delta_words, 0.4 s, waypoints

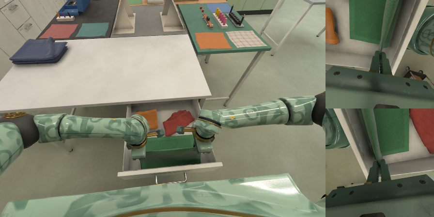R 147 574 182, 0 100 -7, -9 7 99, 8. L -89 584 163, 0 100 -6, 6 -6 -100, 4. Base. Head -5 56. Camera 1412, 0 83 56, 100 0 0

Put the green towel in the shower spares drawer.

R left 5 down 82 away 83 tipnear 13 tipright 1 close 3 L left 7 down 75 away 79 tipnear 14 tipright 1 close 2 B500500500 E500500
